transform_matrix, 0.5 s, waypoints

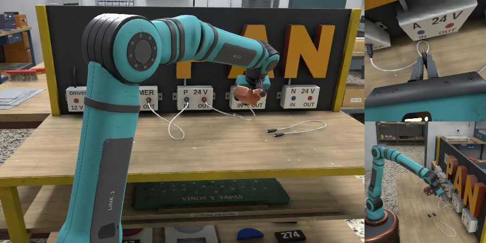R 465 -661 89, 52 -15 -84, -29 -96 0, 11. Camera -458 -14 440, 86 -36 -37, -38 -92 1
matrix: 0.802 -0.291 0.521 0.465 -0.247 -0.957 -0.154 -0.661 0.544 -0.005 -0.839 0.089; gripper: 0.011

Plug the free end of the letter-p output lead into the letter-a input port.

matrix: 0.797 -0.308 0.519 0.484 -0.260 -0.951 -0.165 -0.667 0.545 -0.003 -0.838 0.084; gripper: 0.000
